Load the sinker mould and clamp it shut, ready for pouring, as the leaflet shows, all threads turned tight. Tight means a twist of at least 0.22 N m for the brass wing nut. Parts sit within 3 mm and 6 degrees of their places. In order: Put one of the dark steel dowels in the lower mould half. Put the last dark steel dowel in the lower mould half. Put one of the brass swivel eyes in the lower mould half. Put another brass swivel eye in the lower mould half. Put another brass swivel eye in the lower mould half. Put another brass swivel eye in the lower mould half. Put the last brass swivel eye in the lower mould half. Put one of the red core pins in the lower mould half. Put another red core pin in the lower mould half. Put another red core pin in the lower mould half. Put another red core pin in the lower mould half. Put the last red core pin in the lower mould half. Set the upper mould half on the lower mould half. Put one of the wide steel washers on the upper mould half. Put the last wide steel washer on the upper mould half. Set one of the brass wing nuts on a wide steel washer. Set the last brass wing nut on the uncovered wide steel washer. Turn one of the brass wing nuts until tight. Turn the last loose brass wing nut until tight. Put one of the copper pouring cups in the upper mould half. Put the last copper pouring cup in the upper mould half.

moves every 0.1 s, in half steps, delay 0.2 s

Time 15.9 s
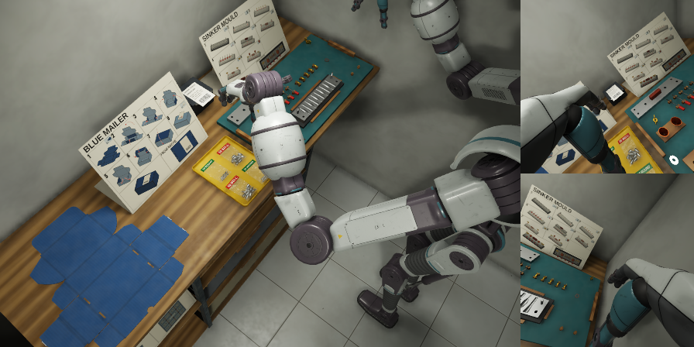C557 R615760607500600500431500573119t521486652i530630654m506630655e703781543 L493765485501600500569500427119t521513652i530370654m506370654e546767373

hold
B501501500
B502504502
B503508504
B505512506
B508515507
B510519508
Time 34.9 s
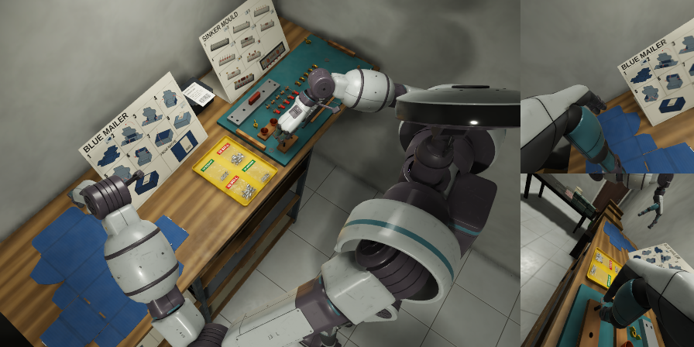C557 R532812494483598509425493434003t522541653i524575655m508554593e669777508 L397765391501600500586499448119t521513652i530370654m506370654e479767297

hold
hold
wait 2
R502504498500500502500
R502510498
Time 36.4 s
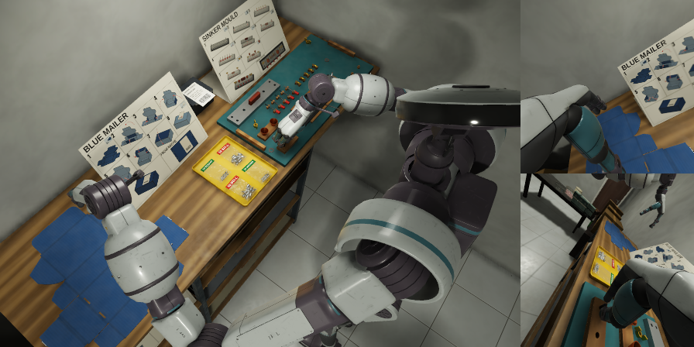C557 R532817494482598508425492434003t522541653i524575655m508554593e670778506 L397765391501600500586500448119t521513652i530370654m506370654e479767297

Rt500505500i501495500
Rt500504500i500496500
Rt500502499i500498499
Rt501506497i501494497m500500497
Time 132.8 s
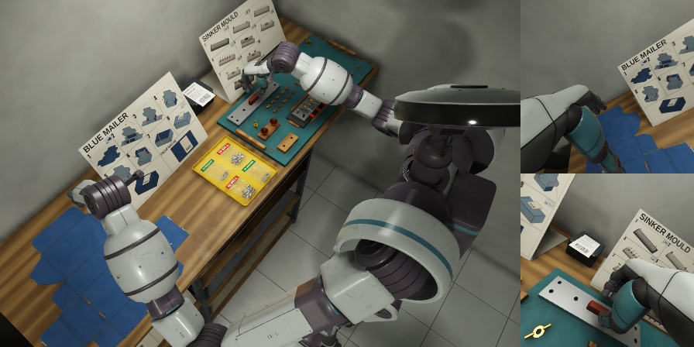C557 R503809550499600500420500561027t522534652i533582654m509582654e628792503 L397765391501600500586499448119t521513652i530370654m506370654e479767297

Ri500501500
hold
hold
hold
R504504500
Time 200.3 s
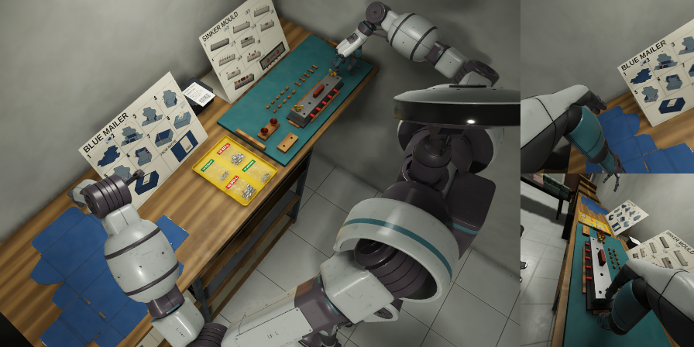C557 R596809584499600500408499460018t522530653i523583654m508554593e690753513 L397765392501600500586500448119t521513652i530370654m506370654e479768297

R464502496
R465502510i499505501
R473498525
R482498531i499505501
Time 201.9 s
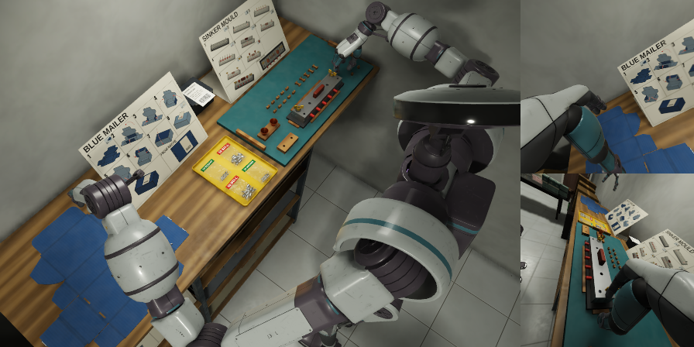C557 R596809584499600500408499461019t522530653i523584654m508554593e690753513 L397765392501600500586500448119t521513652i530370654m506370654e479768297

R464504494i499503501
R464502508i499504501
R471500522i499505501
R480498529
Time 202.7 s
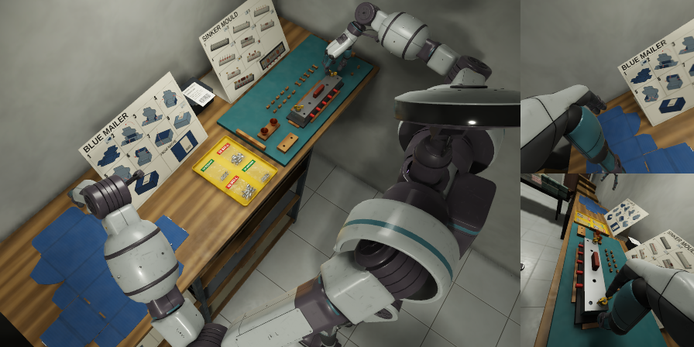C557 R586809585500600499408500460021t522530653i522588655m508554593e683752518 L397765391500600500586500448119t521513652i530370654m506370654e479767297

R534502508
R536502496i500496499
R531500482i500494499
R522502469i500494499e533498480
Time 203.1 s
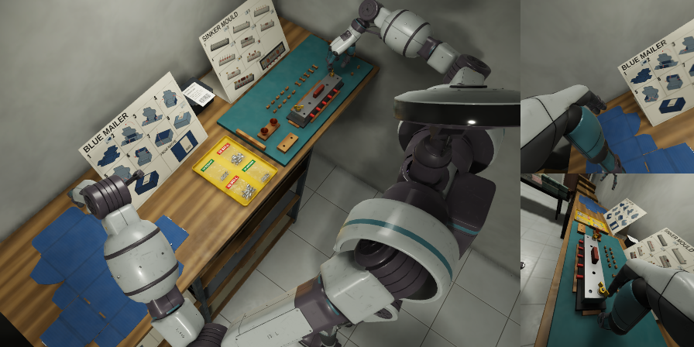C557 R591810589499600499408499460022t522530653i522591656m508554593e684751518 L397765391501600500586500448119t521513652i530370654m506370654e479767297

R508502462i500495499
R496502460
R482502465
R469502476
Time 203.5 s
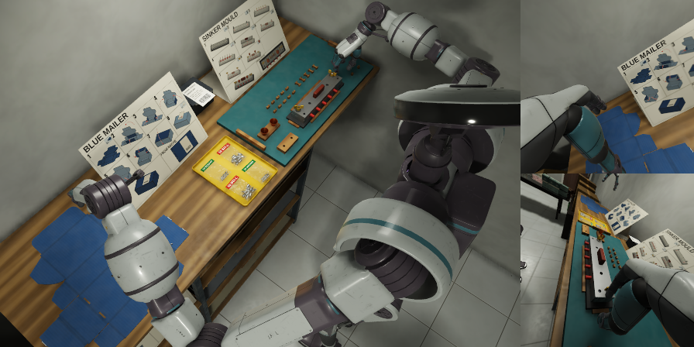C557 R596809584499600500408499461019t522530653i523584654m508554593e690751514 L397765392501600500586499448119t521513652i530370654m506370654e479768297

R462502492i499503501
R464502506
R469500518i499504501
R477500523i499504500
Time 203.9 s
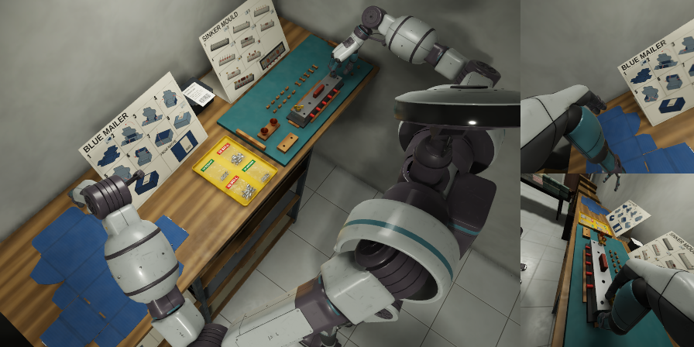C557 R591810579500600500408500460018t522530653i523582654m508554593e689753514 L397765391500600500586500448119t521513652i530370654m506370654e479768297

R481500511
R486502495i499503500
R492502492i499502500
Ri500499500
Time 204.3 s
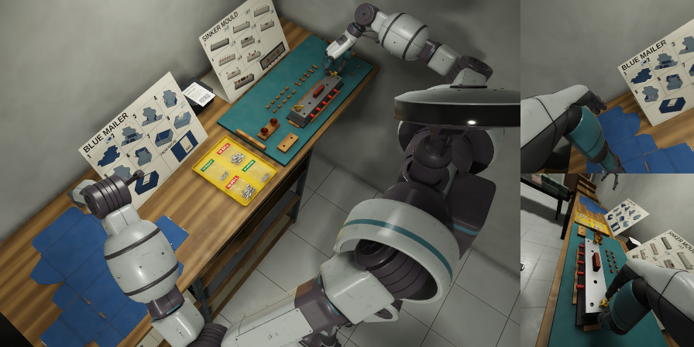C557 R585810582500600499408500460020t522530653i522586655m508554593e684752517 L397765391500600500586500448119t521513652i530370654m506370654e479767297

hold
hold
hold
hold
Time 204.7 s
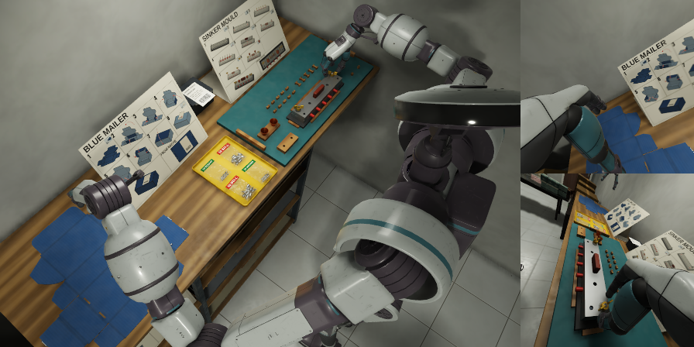C557 R584810581500600500408500460020t522530653i522587655m508554593e684752517 L397765391501600500586500448119t521513652i530370654m506370654e479768297

R500500500500494500500t500501500i500499500
R500500500500490500500t500504500i501495500
R500500500500492500500t500508500i501492500
R500502500500498500500t500510500i501490500
R500500500500510500500t500506499i500493499m500500499
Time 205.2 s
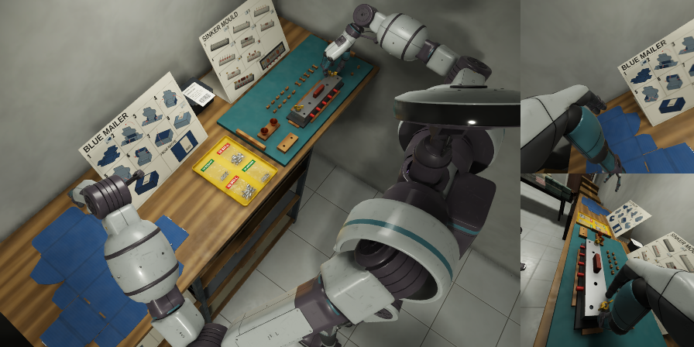C557 R584810581500600500410499457018t522531653i523585655m508554593e683752518 L397765391501600500586500448119t521513652i530370654m506370654e479768297

R500500500500524500500t500498500i499500500m501500500
R500500500500536500500t500498500i500499500
R500498500502546500500t501512497i502487496m500500498e538506472
R502500500502550500500t503524493i504477492m500499496
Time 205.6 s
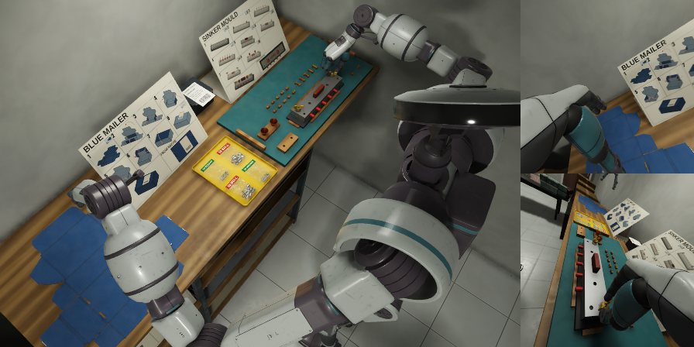C557 R584810582500600500407500463007t521538653i524577654m509554593e685753516 L397765392501600500586500448119t521513652i530370654m506370654e479768297

R502500500500550502500t502519495i503482494
R502500500500550502500t503519494i503481493m500500496
R500500500502550500500t504521493i503479492m500500496
R500500500502550500500t505522492i504478491m500500496
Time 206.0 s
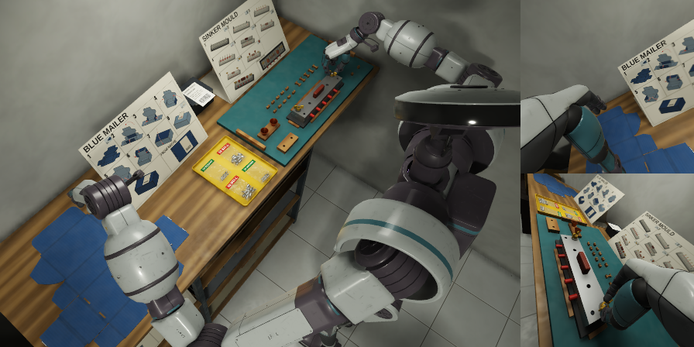C557 R584810581500600500400500498001t520542652i524573654m509553589e692755510 L397765391501600500586500448119t521513652i530370654m506370654e479767297

R500500498502550502500t505519494i503482493m500500496
R500500500502550502500t505514496i502487496m500500496
R500500498500550500500t506515496i502486496m500500496
R500500498500550500500i502485495m500500497
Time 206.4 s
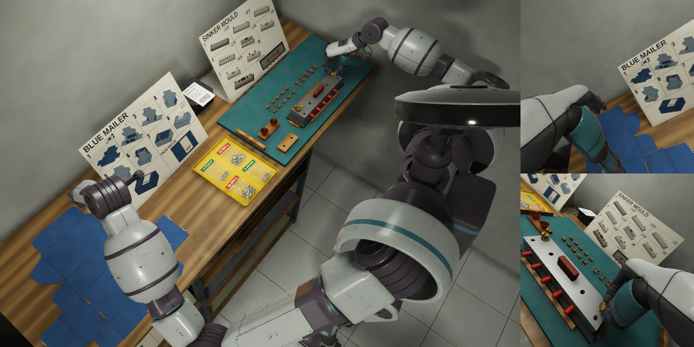C557 R584810581499600500406499534000t518542652i525572654m509554584e698757504 L397765391501600500586500448119t521513652i530370654m506370654e479768297

R500502500502550500500m500501498
R500502498502552500500t508513497i502488496m500501498
R500502498500552500500t508510498i501491498m500502498
R500502498500550500500t509508498i500493498
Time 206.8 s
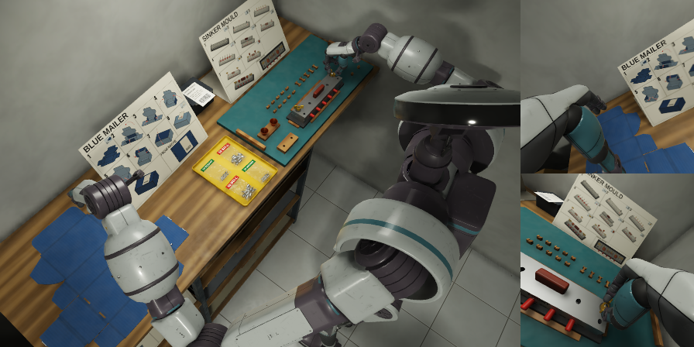C557 R584810581499600500425499566001t517542652i524572654m509554580e699763500 L397765391501600500586500448119t521513652i530370654m506370654e479767297

R498502498500550498500t510507499i500494498
R498502500500552498500t509505500i500495499m500500501
R500502498500550498500t506504500i500496499m500499502e468530500
R500502498500532498500t507503500i499499499m500499504
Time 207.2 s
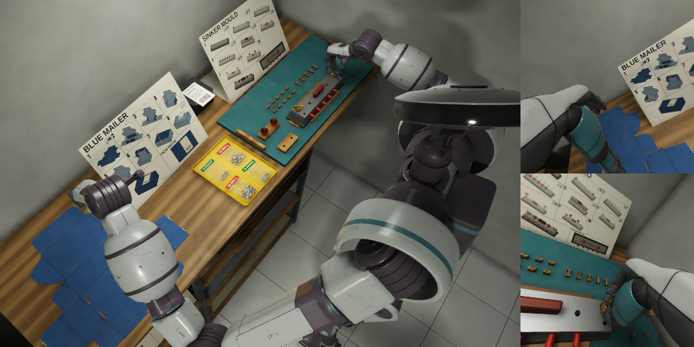C557 R584810581498600501453499589002t515541652i525573655m509556578e694771496 L397765391501600500586500448119t521513652i530370654m506370654e479767297

Ri499500499m500499505
Ri499500500m500499505
Rt510502501i499500500m500500505
R502502500500500498500t510503501i499499500
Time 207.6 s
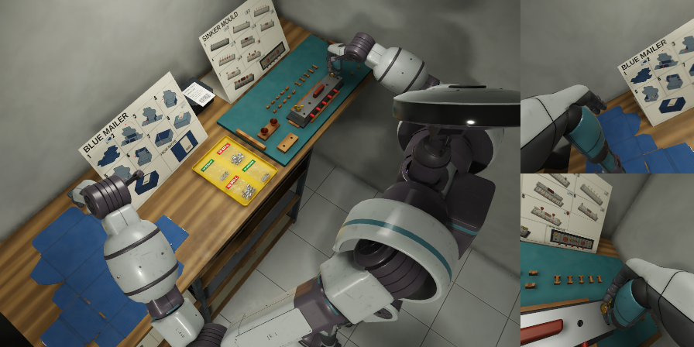C557 R584810581499600501474499597003t512541652i525573654m509555582e690775496 L397765391501600500586499448119t521513652i530370654m506370654e479768297

R502502500500488498500t510500501i499502500m500500503
R504502500500474500500t510493501i498508500m499500504
R504502500500466500500t509489501i497512500m499500505
R502500500500464500500t508488501i497513501m500500504
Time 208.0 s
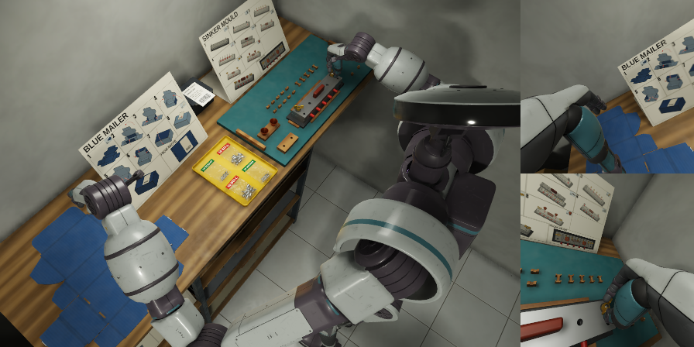C557 R584810581499600501470499595003t512541652i525574655m509555587e691774497 L397765391501600500586499448119t521513652i530370654m506370654e479768297

R500498502500466500500t506491500i497511500
R500496502500470500500t503496500i499505500
R500484500500480502500t500499500i500500499
R498472498t499502500i500498500
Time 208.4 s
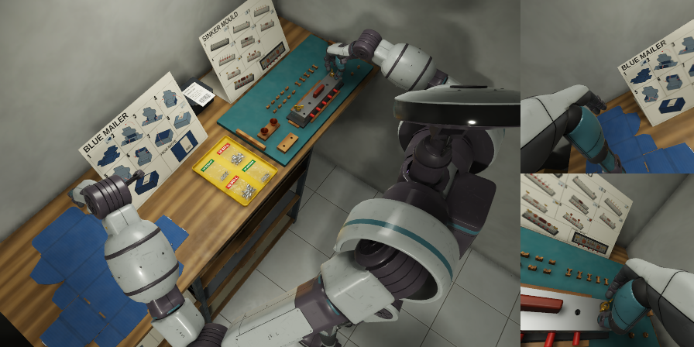C557 R585810581500600501447499585021t522529653i522587655m509554593e696768497 L397765391500600500586500448119t521513652i530370654m506370654e479768297

R493464490500494500500t499502500
R483460479500488500500
R468472460500472500500
R455484444498456500500
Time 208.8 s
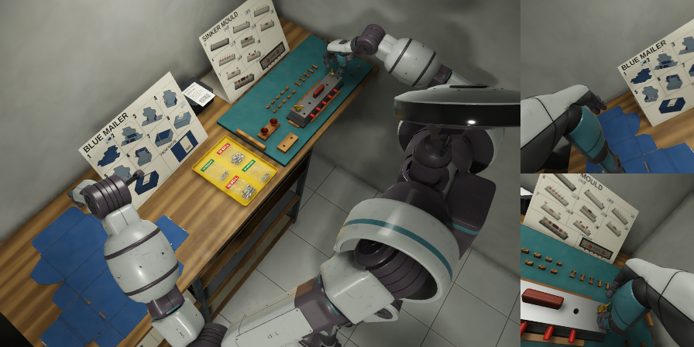C557 R584805580499600501438498579021t522529653i522587655m509554593e697765499 L397765391501600500586500448119t521513652i530370654m506370654e479768297

R453492439498446500500
R457498444498442500500
R459500446498442500500
R461500450500442500500
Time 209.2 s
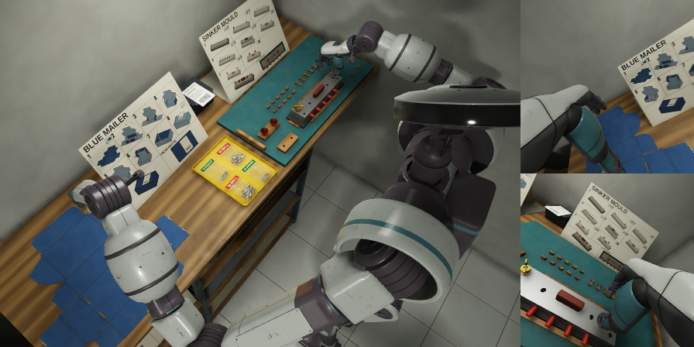C557 R576800570499600501418499558021t522530653i522587655m509554593e698759502 L397765391501600500586500448119t521513652i530370654m506370654e479768297

R461500452498442500500
R461500450498444502500
R461498450498444502500
R461500448498442500500
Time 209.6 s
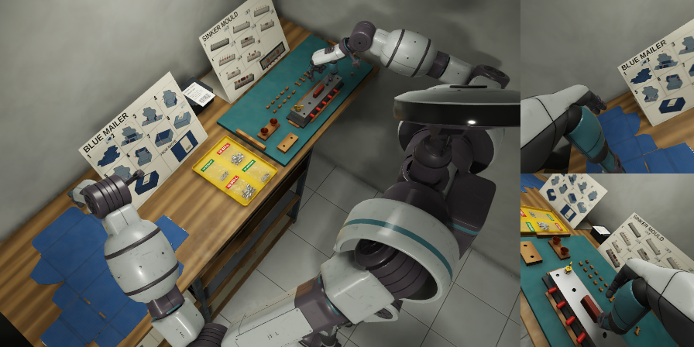C557 R567800559500600502402500518021t522530653i522587655m509554593e696752509 L397765391500600500586500448119t521513652i530370654m506370654e479768297

R457498446498442500500
R453500441498444500500e449464547
R451502437498450500500e446484539
R451502439498460500500e443516525
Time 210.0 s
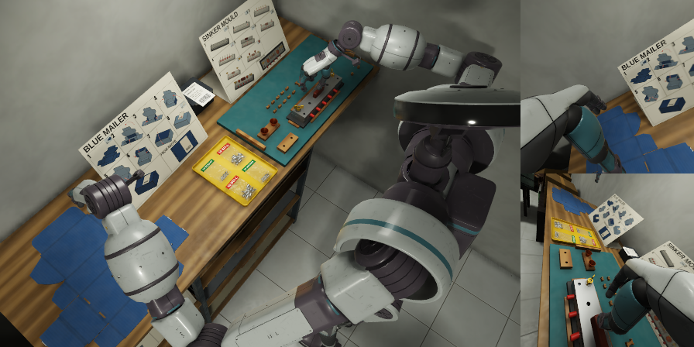C557 R558800547499600502403500476020t522530653i522587655m509554593e688746518 L397765391500600500586500448119t521513652i530370654m506370654e479768297

R461514450496476500500e455534510
R474514469
R489514483
R496510492
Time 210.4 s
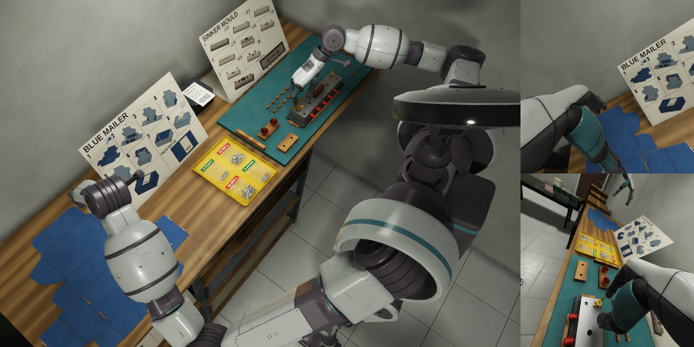C557 R548801535500600501414500449020t522530653i522587655m509554593e677746524 L397765391501600500586499448119t521513652i530370654m506370654e479768297

R498502498500500502500
R498500500
hold
hold
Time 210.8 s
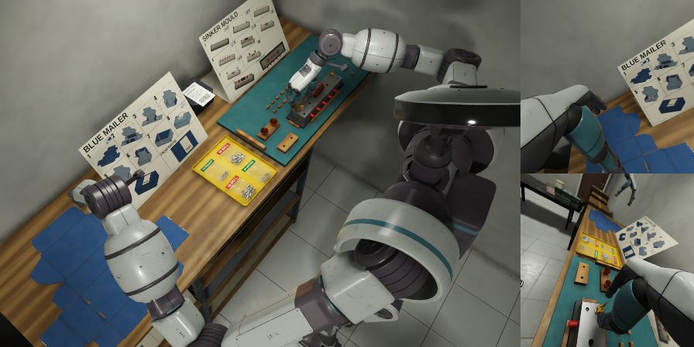C557 R547803532499600500414500449020t522530653i522587655m509554593e676749523 L397765391500600500586500448119t521513652i530370654m506370654e479768297

hold
R509504490500522500500e528460503
R517508483500542498500e552434501
R521510477500544500500
R521518483500526502500
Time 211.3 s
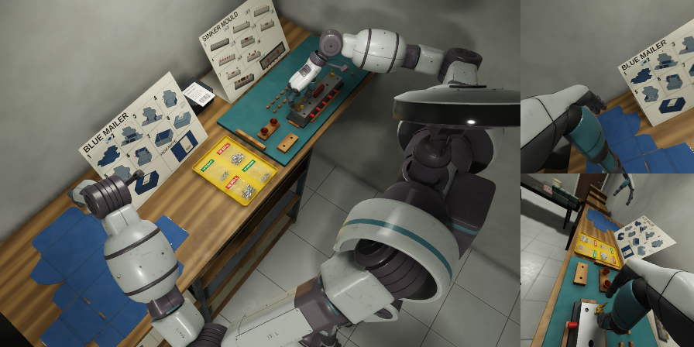C557 R547803532499600500411500454020t522530653i522587655m509554593e678746523 L397765392501600500586499448119t521513652i530370654m506370654e479768297

R516528495
R499522514
R484512529
R486506535
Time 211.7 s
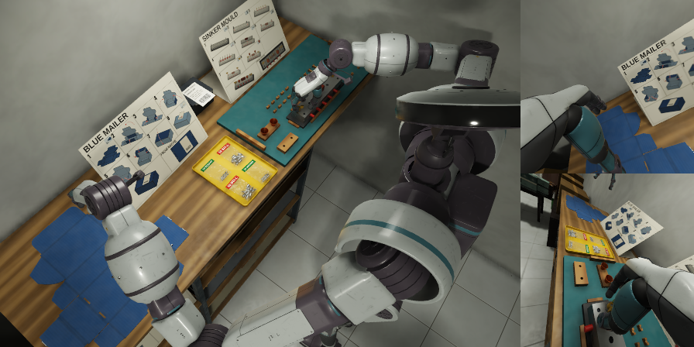C557 R551807529500600500404500473020t522530653i522587655m509554593e686738522 L398765391501600500586500448119t521513652i530370654m506370654e479768297

R496502534
R510500533
R522500529
R531500520i500498500
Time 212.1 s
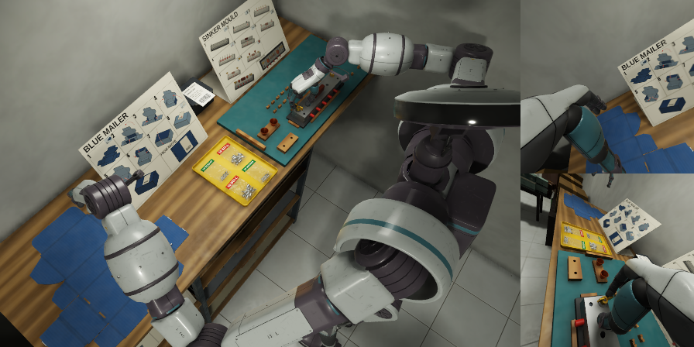C557 R549809535499600500404499473021t522530653i522587655m509554593e683742522 L397765391501600500586499448119t521513652i530370654m506370654e479767297

R536500506i500497500
R535500490i500496500
R529502480i501495499
R520502469i501495499
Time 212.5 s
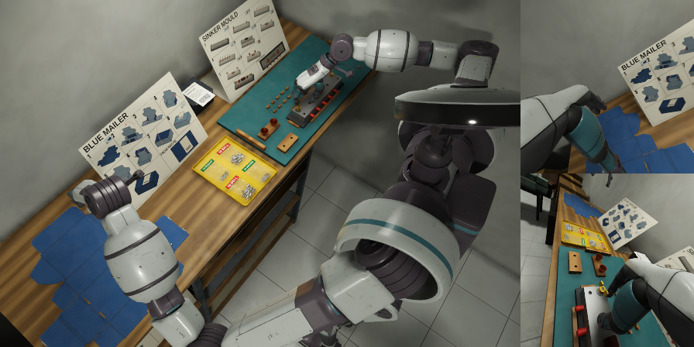C557 R555809539499600500404499473022t522530653i522589655m509554593e687738522 L397765392501600500586500448119t521513652i530370654m506370654e479767297

R508500464i501495499
R492502464
R480502469
R469502480i500502501
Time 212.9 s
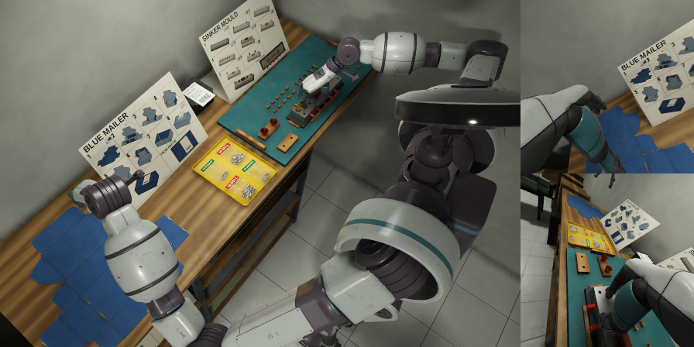C557 R559809534499600500404499473019t522530653i523584654m509554593e692736519 L397765392501600500586500448119t521513652i530370654m506370654e479767297

R464502492i499503501
R464502508i499505501e465514516
R469502520i499505501
R480500531i499506501
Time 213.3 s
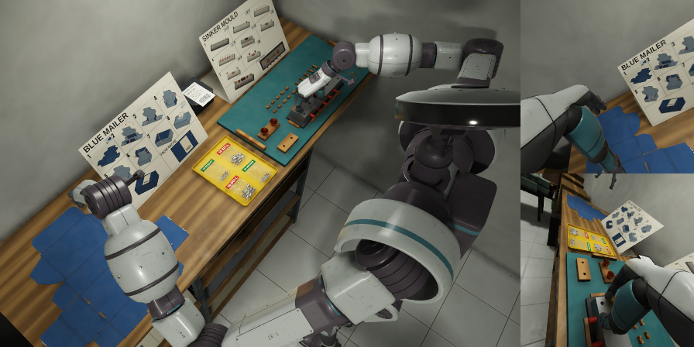C557 R553809529499600500404500473018t522530653i523582654m509554593e688736522 L397765391501600500586499448119t521513652i530370654m506370654e479767297

R492500536i499504500
R506500536i499503500
R518500533
R529500524i499499499
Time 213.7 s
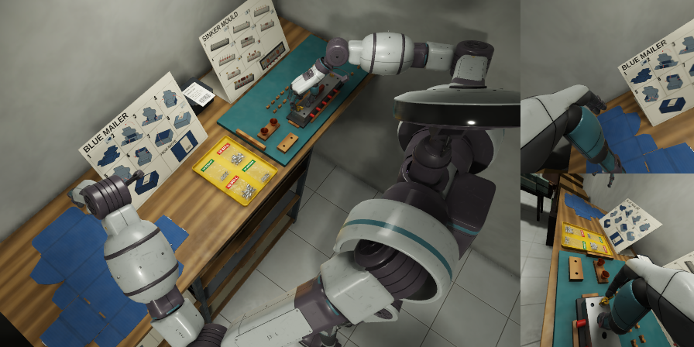C557 R549809535500600500404500473021t522530653i523588655m509554593e683740523 L397765391500600500586500448119t521513652i530370654m506370654e479768297

R536500508i500497499
R536500494i500495499
R531500482i500494499
R522502471i501493499
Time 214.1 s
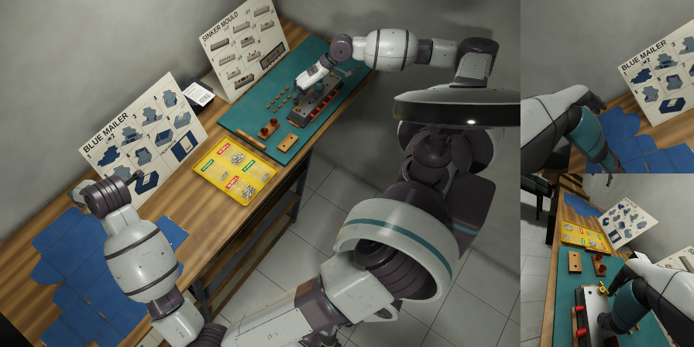C557 R554809539499600500404499473023t522530653i522591655m509554593e686735523 L397765391501600500586500448119t521513652i530370654m506370654e479768297

R510502464i500494499
R496502464i500495500
R482502467i500498500
R471502476i499500500
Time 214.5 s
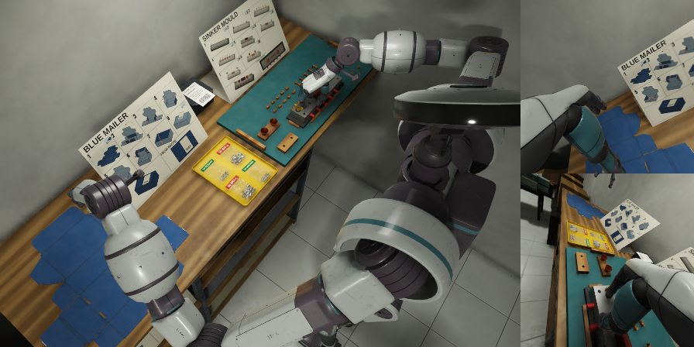C557 R559809534499600500404499473020t522530653i523585654m509554593e691733521 L397765392501600500586500448119t521513652i530370654m506370654e479768297

R464502490i499503501
R464502504i499504501
R469502516i499505501
R476500529i499506501
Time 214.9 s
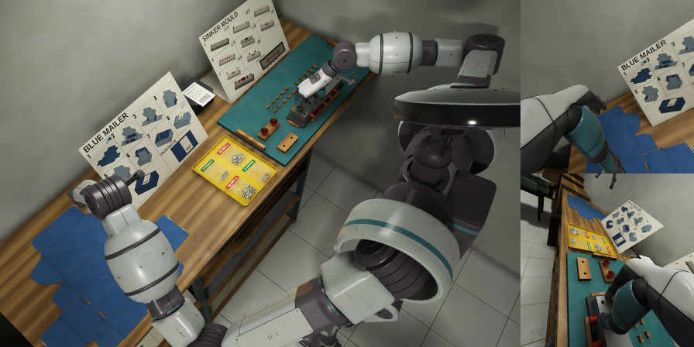C557 R554809530499600500404499473018t522530653i523581654m509554593e688733523 L397765391501600500586499448119t521513652i530370654m506370654e479768297

R488500537
R502500538i499503500
R516502533i499501500
R529500524
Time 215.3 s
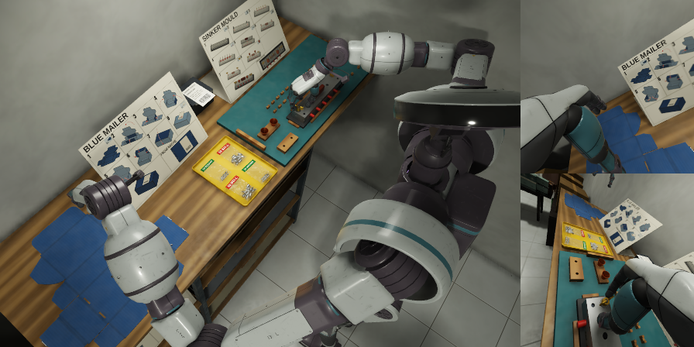C557 R549809534499600500404500472021t522530653i523587655m509554593e683739524 L397765391500600500586500448119t521513652i530370654m506370654e479768297

R535500512i499497499
R536500498i500496499e528456498
R531502486i500495499e524466495
R521502473i500494499
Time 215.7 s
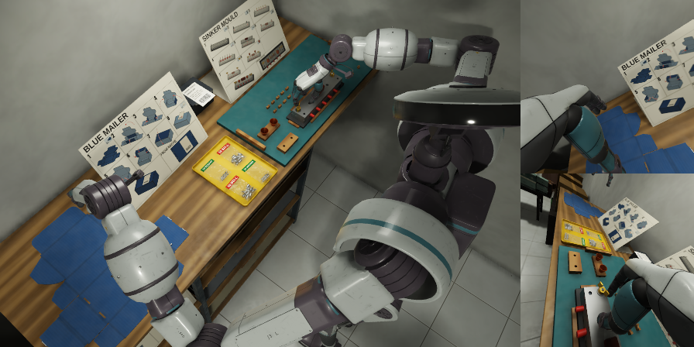C557 R554809539499600500404499473023t522530653i522591655m509554593e686734524 L397765391501600500586500448119t521513652i530370654m506370654e479768297

R512500465i500494499
R500502462
R486502465
R473502475
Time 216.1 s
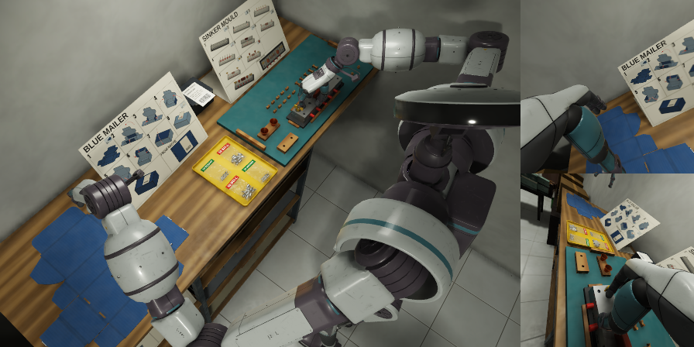C557 R559809535499600500404499473020t522530653i523585654m509554593e691730522 L397765392501600500586500448119t521513652i530370654m506370654e479767297

R467502488i499502500
R464502502i499503501
R467502514i499504501
R475500525i499505501
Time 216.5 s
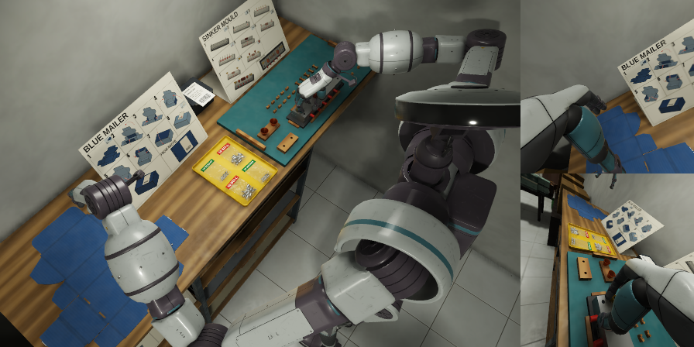C557 R554809529499600500404499473018t522530653i523582654m509554593e687729524 L397765391501600500586500448119t521513652i530370654m506370654e479768297

R486500535
R500500538i498503500
R512500537
R525500527e514462505
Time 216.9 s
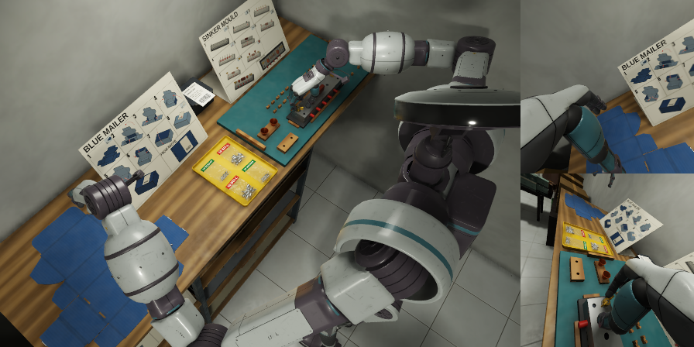C557 R549810534499600500404499472020t522530653i523586655m509554593e683737524 L397765391500600500586500448119t521513652i530370654m506370654e479767297

R533500516i499498500e522450503
R536502500i500496500e522456499
R533500488e527480489
R527502475i500493499e529498484
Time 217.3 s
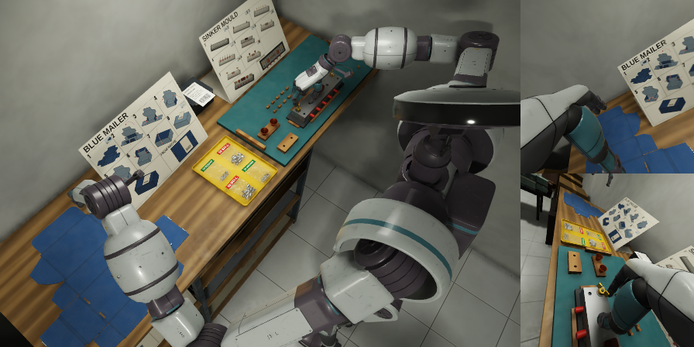C557 R553810539499600500404499473022t522530653i522591655m509554593e685731525 L397765392501600500586499448119t521513652i530370654m506370654e479768297

R516502469i500493499
R502502464i500494499
R488500463
R476502471
